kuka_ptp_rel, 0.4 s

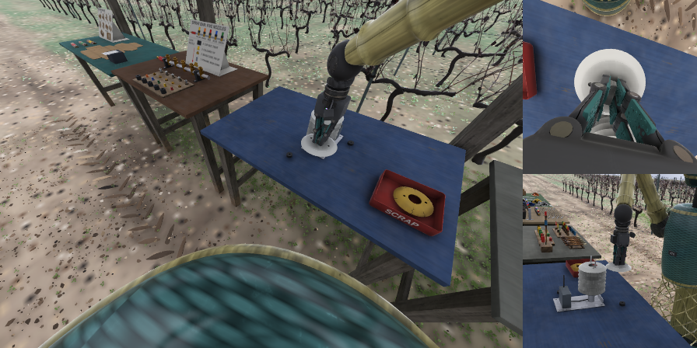R joints 148 4 35 107 -27 -51 63, 653 34 181, 0 0 -100, 29 96 0, 11. Torso joints 512. Base. Camera 121 30 557, 60 26 -76, 40 -92 0

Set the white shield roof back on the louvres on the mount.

PTP_REL {A1 -0.22, A2 0.87, A3 1.30, A4 -9.44, A5 1.45, A6 -9.43, A7 -3.58}
GRIP(0.4)
